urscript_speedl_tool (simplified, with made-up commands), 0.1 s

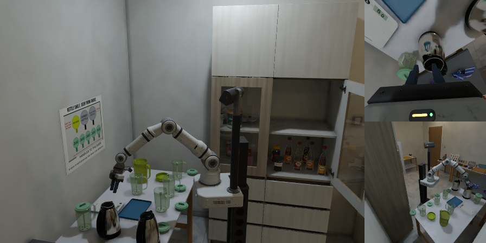R -463 970 1802, -26 95 -20, 63 1 -78, 34. Base. Camera 1255, 0 27 96, 100 1 0

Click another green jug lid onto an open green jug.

speedl(in_tool([0.000, 0.000, 0.000, 0.00, 0.00, 0.00]), a=5)
rq_move(176)
set_base([-0.235, 0.003, -0.07])
